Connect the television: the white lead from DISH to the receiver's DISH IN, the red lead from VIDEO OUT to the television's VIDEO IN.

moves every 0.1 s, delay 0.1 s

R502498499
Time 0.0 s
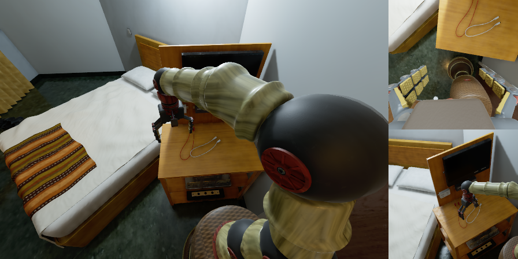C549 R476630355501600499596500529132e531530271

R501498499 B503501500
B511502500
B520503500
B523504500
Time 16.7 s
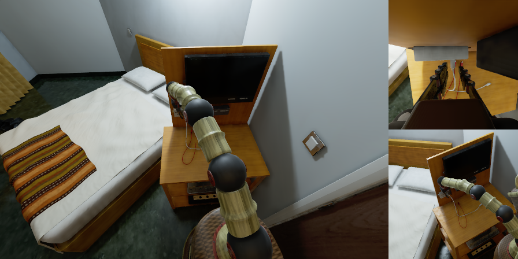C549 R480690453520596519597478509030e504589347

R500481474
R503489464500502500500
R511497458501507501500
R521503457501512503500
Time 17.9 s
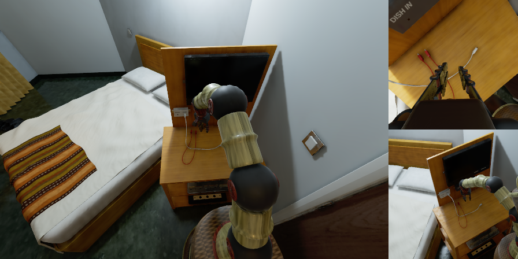C549 R520699422517598512580493440030e524566332

R554523491502527503500
R550530491502525503500
R541538493502523502500
R531544493501519501500
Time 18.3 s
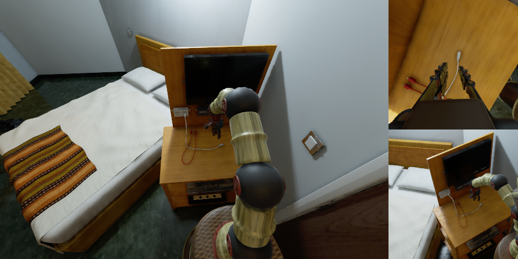C549 R543711419516598507549499413030e535570336

R518541496501514500500
R508535498501508500500
R501525499501503500500
R500517499501501500500
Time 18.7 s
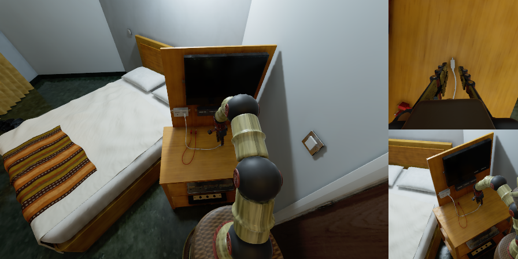C549 R550730417516599505532499405030e540583343

R499507499
hold
hold
hold
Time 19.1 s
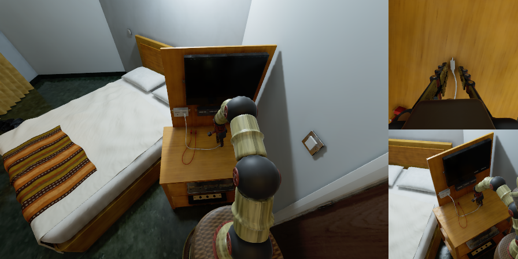C549 R550732417516599505532500405030e540584344

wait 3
R499499499
R498499499
hold
hold
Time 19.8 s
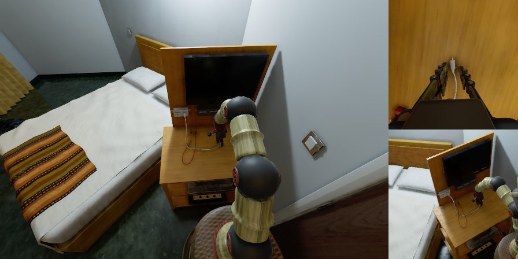C549 R549733417516599505532500405031e539584344

hold
R500499499
R499501499
R498502499
R498503499
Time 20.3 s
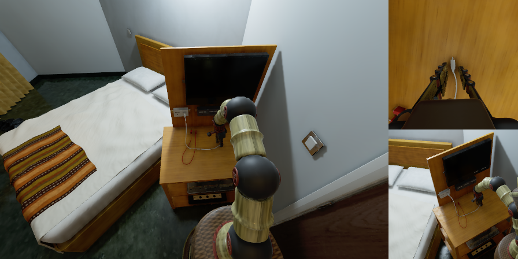C549 R549734417516599505532500405031e539585345

R498503499500499499500
R499503499
R500502499
R500502499
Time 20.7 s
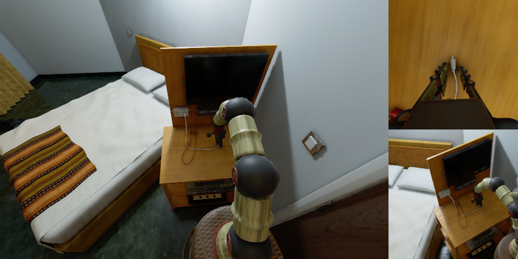C549 R549736417517598505533499406031e539586345

R500502499
R500502499
R500502499
R500501499
